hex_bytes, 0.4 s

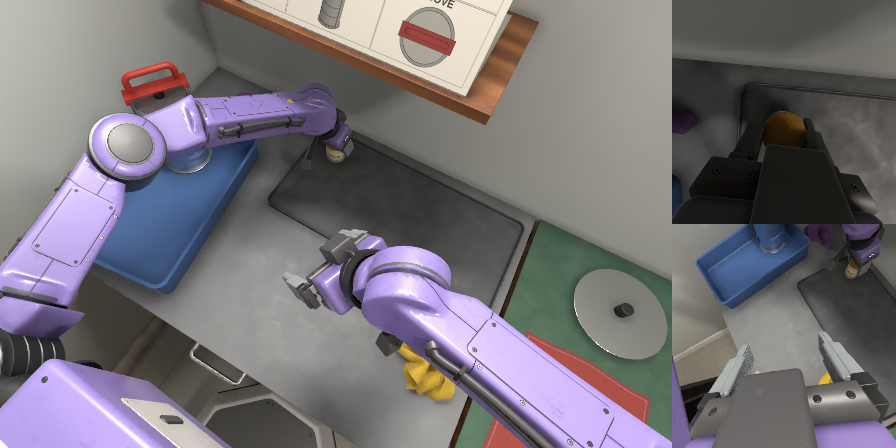R -1 532 209, -40 79 47, 76 0 65, 94. L 34 752 593, 25 91 34, 81 0 -58, 51. Base. Camera 798, 4 89 45, 100 -4 0

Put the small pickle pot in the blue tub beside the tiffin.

8008008008008008000068297E66F581C7FE7BD8FC800800800
